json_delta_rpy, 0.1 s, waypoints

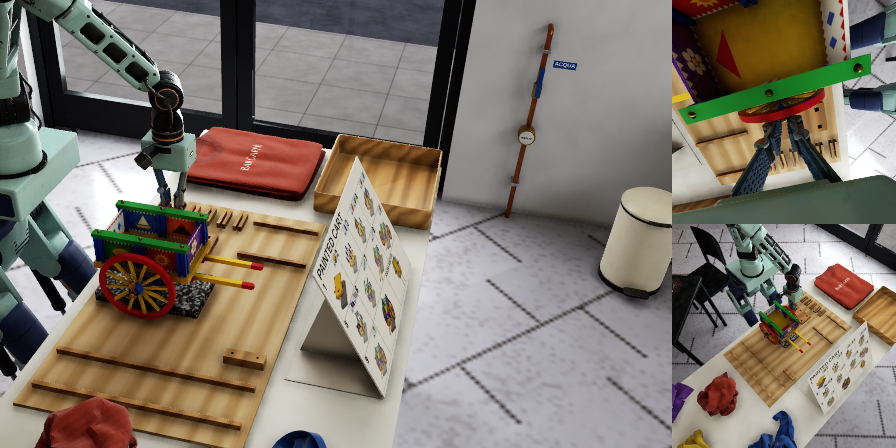R 399 -9 140, 0 0 -100, -100 0 0, 11. Base. Camera 945 -1278 1070, -12 81 -57, 98 20 7

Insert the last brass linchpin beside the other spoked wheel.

{"arm": {"position": {"x": 1.0, "y": -0.4, "z": -12.8}, "rotation": {"roll": 0.1, "pitch": 0.2, "yaw": 0.5}, "grip": 0.00}, "base": {"forward": -0.1, "left": 0.4, "turn_left": 0.0}}
